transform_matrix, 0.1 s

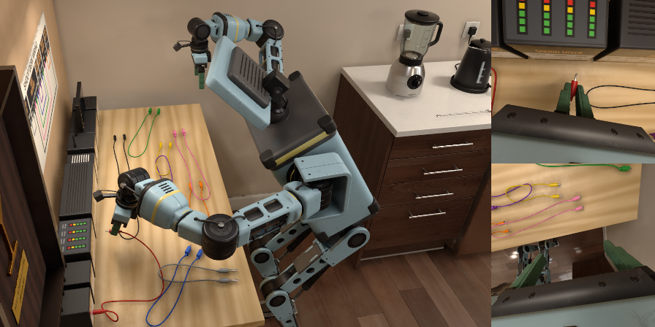R 313 -475 285, 0 0 -100, 0 -100 0, 110. L 670 139 98, 35 -8 -93, -20 -98 1, 11. Base. Camera 568 1290 1184, -21 -78 -59, -97 22 5
right matrix: 1.000 -0.002 0.001 0.313 -0.002 -1.000 0.000 -0.475 0.001 0.000 -1.000 0.285; gripper: 0.110
left matrix: 0.914 -0.197 0.354 0.670 -0.182 -0.980 -0.076 0.139 0.362 0.005 -0.932 0.098; gripper: 0.011
base: 0.000 0.000 0.000

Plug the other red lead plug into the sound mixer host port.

left matrix: 0.928 -0.065 0.367 0.684 -0.059 -0.998 -0.029 0.152 0.368 0.005 -0.930 0.081; gripper: 0.000
